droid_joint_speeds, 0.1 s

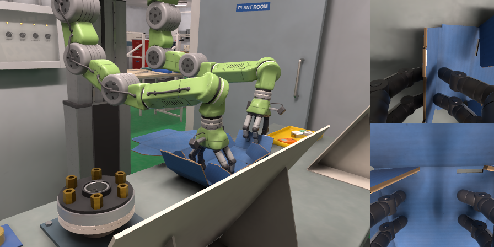R joints -13 10 39 53 142 125 -31, 555 -61 898, 1 12 -99, -100 -1 -1, 62, tips 19 -39 146, 18 38 144, -18 42 146, -18 -42 147. L joints 7 -4 75 26 150 122 -137, 545 206 937, 1 -21 -98, 2 -98 21, 9, tips 18 14 144, 18 -11 143, -18 -11 143, -18 9 142. Torso joints 777. Base. Camera 999 -721 1269, -62 74 -27, 76 65 5

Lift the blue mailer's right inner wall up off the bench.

[0.00, 0.00, 0.00, 0.00, 0.00, 0.00, 0.00, 0.46, 0.000, 0.000, 0.000, 0.000, 0.000, 0.000, 0.000, 0.000, 0.000, 0.000, 0.000, 0.000, 0.06, 0.00, 0.02, -0.02, 0.06, 0.07, -0.08, 0.95, 0.000, -0.015, -0.012, 0.000, 0.037, -0.017, 0.000, 0.028, -0.002, 0.000, -0.027, -0.011, 0.000, 0.000, 0.000, 0.00]
